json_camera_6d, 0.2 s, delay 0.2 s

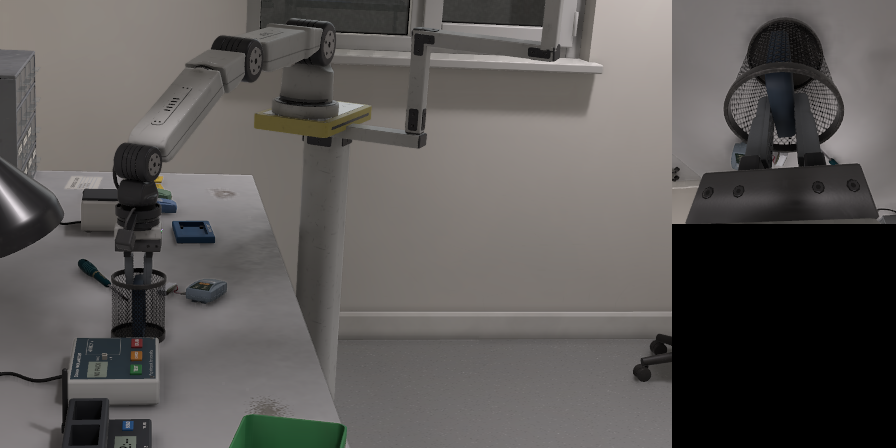R -307 89 1740, -4 96 27, -99 -1 -11, 16. Camera 666, 6 -96 -27
{"arm": {"position": [-0.307, 0.089, 1.740], "rotation": [0.102, 0.272, -0.957, -0.994, -0.014, -0.110], "gripper": 0.016}}

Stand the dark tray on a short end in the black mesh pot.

{"arm": {"position": [-0.307, 0.090, 1.741], "rotation": [0.102, 0.272, -0.957, -0.994, -0.013, -0.110], "gripper": 0.028}}
